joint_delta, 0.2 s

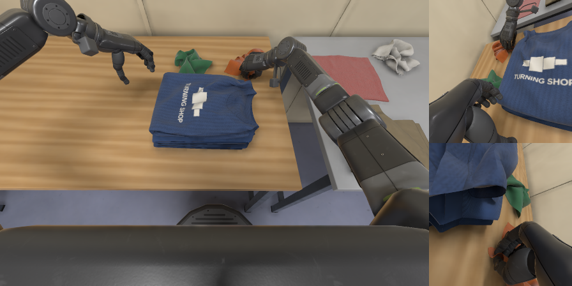R joints 62 17 -50 40 79 -50 -77, 687 -149 814, 36 -7 -93, 31 95 5, 1, tips 17 44 120, 20 58 123, 4 60 123, -13 60 122, -28 62 109. L joints 78 57 -72 96 92 -61 -14, 518 232 980, 0 -1 -100, -65 76 0, 69, tips 15 -5 125, 21 -89 125, 4 -89 125, -13 -89 122, -27 -89 109. Torso joints 301. Base. Head 0 60. Camera 74 2 1372, 47 0 -89, 0 -100 0

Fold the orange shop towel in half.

R502495499491498501497499t500506498i500496499m500498500r500498499l500498500 L500499500498500500499501t500500500i500500500m500500500r500500500l500498499 B500500500
